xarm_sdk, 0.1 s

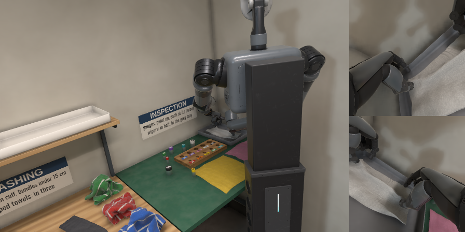R 547 5 35, 25 6 -97, 71 -69 14, 22, tips 16 20 124, 26 74 125, 6 43 75, -13 41 66. L 708 104 39, 20 -3 -98, -61 78 -15, 16, tips 16 -24 124, 26 -69 125, 6 -44 75, -13 -40 67. Base. Camera -1007 341 770, 94 4 -34, -1 -99 -13
right.set_servo_cartesian([546.9, 4.9, 34.8, 171.8, -12.2, 47.7])
right.set_gripper_position(191)
right.move_thumb(16.0, 20.4, 123.9)
right.move_index(26.0, 73.5, 124.6)
right.move_middle(5.6, 43.4, 75.0)
right.move_ring(-13.2, 40.7, 66.2)
left.set_servo_cartesian([708.2, 104.0, 38.8, -171.4, 7.9, -141.0])
left.set_gripper_position(143)
left.move_thumb(16.5, -23.7, 123.5)
left.move_index(25.5, -68.8, 124.7)
left.move_middle(5.6, -44.0, 74.6)
left.move_ring(-13.1, -40.3, 66.6)
base.move(0.0, 0.0, 0.0)

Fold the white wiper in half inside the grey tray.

right.set_servo_cartesian([546.2, 4.4, 51.8, 171.8, -12.2, 48.0])
right.set_gripper_position(199)
right.move_thumb(17.0, 19.4, 123.9)
right.move_index(25.5, 73.9, 124.8)
right.move_middle(5.6, 43.2, 74.7)
right.move_ring(-13.5, 40.6, 65.9)
left.set_servo_cartesian([705.7, 104.6, 56.0, -171.9, 7.8, -141.5])
left.set_gripper_position(145)
left.move_thumb(16.6, -24.0, 123.7)
left.move_index(25.5, -68.9, 124.7)
left.move_middle(5.6, -43.6, 74.2)
left.move_ring(-13.3, -40.2, 66.3)
